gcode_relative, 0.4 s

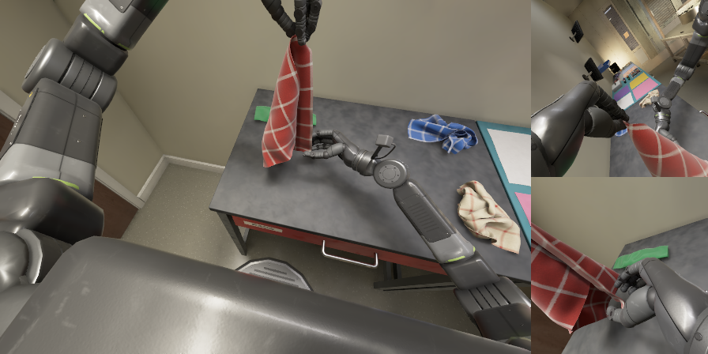R 461 -13 958, -14 94 -31, 99 14 0, 34, tips 15 21 124, 21 70 125, 4 70 125, -12 71 122, -27 72 109. L 462 48 1238, -4 -50 -87, 8 86 -50, 0, tips 11 -39 125, 21 -46 124, 4 -50 125, -13 -47 122, -27 -49 110. Base. Head 14 58. Camera 67 16 1409, 50 13 -86, 24 -97 0

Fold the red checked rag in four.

T1 G91 G1 X0.0 Y0.0 Z0.0 A0.0 B0.0 C0.0 S21.3
T1 M100 (thumb) 0.1 4.6 0.0
T1 M100 (index) 0.0 -6.3 0.0
T1 M100 (middle) 0.0 -6.3 0.0
T1 M100 (ring) 0.0 -6.3 0.0
T1 M100 (little) -0.1 -6.4 0.0
